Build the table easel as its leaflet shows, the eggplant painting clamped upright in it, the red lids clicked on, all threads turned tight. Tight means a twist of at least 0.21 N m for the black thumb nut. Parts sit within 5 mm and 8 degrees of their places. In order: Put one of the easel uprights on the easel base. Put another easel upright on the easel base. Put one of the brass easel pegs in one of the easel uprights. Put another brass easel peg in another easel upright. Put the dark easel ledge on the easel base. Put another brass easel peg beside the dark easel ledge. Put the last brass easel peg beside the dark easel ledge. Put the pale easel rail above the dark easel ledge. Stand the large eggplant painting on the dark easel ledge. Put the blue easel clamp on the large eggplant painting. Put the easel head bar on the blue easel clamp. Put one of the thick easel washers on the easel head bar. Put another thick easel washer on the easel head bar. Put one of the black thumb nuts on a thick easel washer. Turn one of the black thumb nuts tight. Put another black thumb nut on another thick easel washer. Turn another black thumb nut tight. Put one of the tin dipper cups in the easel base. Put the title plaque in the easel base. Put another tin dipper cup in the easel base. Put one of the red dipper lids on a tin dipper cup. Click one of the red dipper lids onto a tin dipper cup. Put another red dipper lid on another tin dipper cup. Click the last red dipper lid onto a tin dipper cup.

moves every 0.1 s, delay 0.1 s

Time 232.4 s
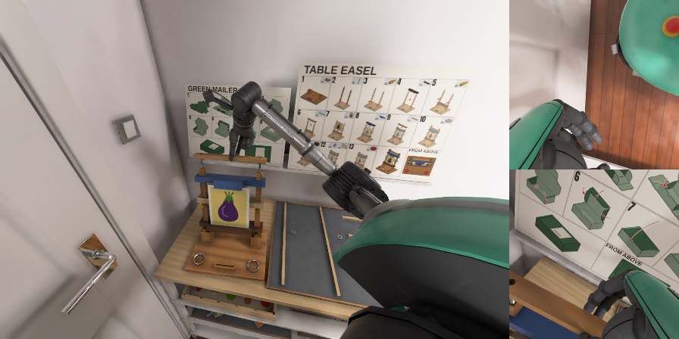C532 R481569380474595484511519598021t516528624i524563625m506564625r490543556l478542551e557562329 L428742172527571435551432446025t515473624i521433626m504434625r488432622l473430609e449611180 E464531

R500507498
R499510498
R499513498
R500513497
R500511497
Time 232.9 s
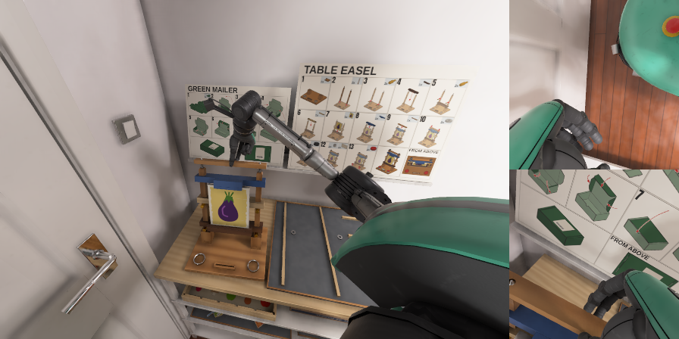C532 R481575379474595484510519598021t516528624i524563625m506564625r490543556l478542551e559565327 L428742172527571435551432446025t515473624i521433626m504434625r488432622l473430609e449611180 E464531

R500507498
R500504499
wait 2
R500501500t501509498i499495499m500496499
Rt499500500i500499500m500499500
Rt500499500i500501500m500501500
Rt500499500i500502500m500502500
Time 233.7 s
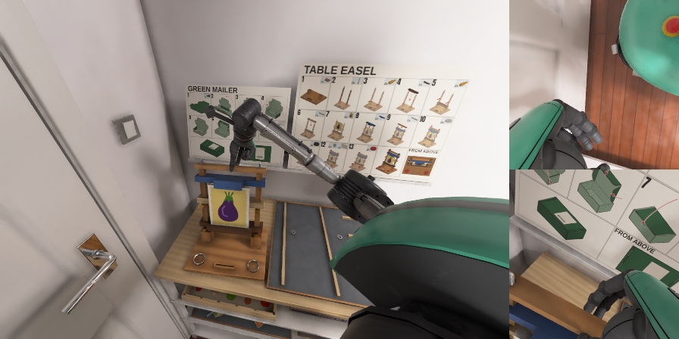C532 R481577378473595484510519598024t516526624i524564625m506564625r490543556l478542551e560566327 L428742172527571435551432446025t515473624i521433626m504434625r488432622l473430609e449611180 E464531

Rt500499500i500502500m500503500
Rt500498500i500503500m500503500
Rt500495500i500505500m500506500r500500503l500499503
Rt500497500i500505500r500499504
Rr500498507l501498506
